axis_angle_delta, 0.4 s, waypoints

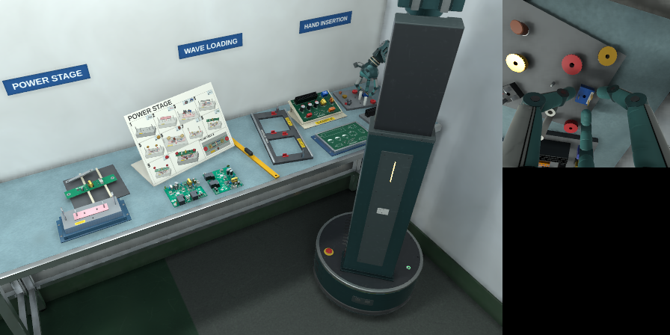R 535 137 38, -1 0 -100, 43 -90 0, 40, tips 0 -28 152, 24 14 152, -24 14 152. Base. Camera -1569 182 1145, 75 21 -62, 26 -97 -1

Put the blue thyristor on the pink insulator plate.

position: 0.0 0.0 -1.0; rotation: 0.24 -0.97 0.02 0.2; gripper: 4.0; thumb: 0.0 0.0 0.0; index: 0.1 0.0 0.0; middle: -0.1 0.0 0.0
base: 0.0 0.0 0.0
